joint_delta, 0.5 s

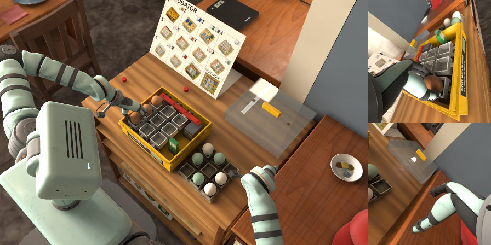R joints 38 65 -27 119 77 -96 78, 490 -280 994, 0 0 -100, 100 0 0, 81, tips 12 -9 103, 18 87 105, 3 88 105. L joints 68 90 -86 128 70 -29 31, 405 239 938, 4 -4 -100, -71 70 -5, 36, tips 12 -15 104, 18 -64 105, 4 -64 105. Torso joints 281. Base. Camera 6 -380 1999, 40 37 -84, 68 -74 0

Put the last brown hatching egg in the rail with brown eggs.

Rt500500500i500500499m500500500 L493495501497487502507485t500493499i500503500m500504499 B500500500
